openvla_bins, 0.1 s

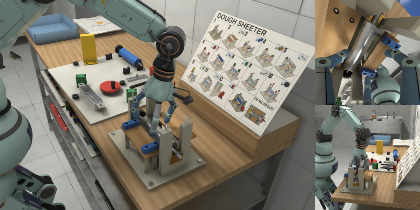R -17 50 863, -21 85 47, -83 10 -55, 94, tips 0 -55 147, 47 27 147, -48 28 147. Base. Camera 660, 2 -83 -56

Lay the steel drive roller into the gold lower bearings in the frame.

128 128 128 128 128 128 169 128 128 128 128 128 128 128 128 128 128 128 128
